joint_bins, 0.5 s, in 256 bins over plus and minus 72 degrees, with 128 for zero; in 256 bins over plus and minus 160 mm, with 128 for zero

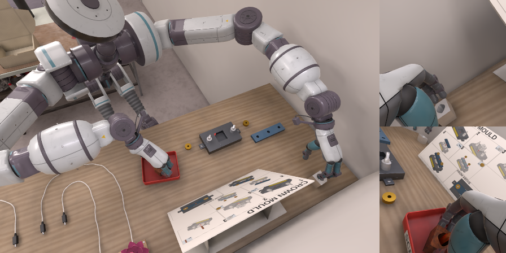R joints 140 50 -100 134 62 -71 73, 618 -72 45, 0 0 -100, 95 30 0, 39, tips 22 28 153, 34 88 154, 9 88 154. L joints -33 134 59 65 111 -39 0, 1003 411 87, 11 -5 -99, -97 22 -12, 66, tips 21 -15 154, 34 -101 155, 9 -101 154. Torso joints 282. Base. Camera 945 -183 854, -42 34 -84, 61 79 2

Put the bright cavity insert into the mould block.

128 128 128 128 128 128 128 52 128 128 128 128 128 128 128 128 128 125 133 128 119 129 128 130 140 128 128 128 128 128 128 128 128 128 128 128 128 128
